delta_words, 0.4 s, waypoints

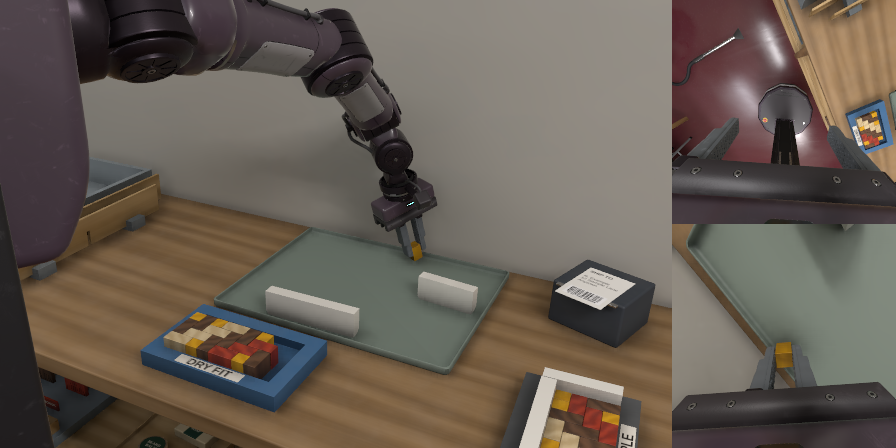R 152 576 1182, 26 96 13, -84 29 -45, 19. L -575 213 796, 0 100 0, 85 0 52, 110. Base. Camera 1470, 0 41 91, 100 -1 0

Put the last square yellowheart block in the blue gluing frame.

R left 3 up 43 near 6 ccw 1 close 8 L right 1 away 2 B500500500
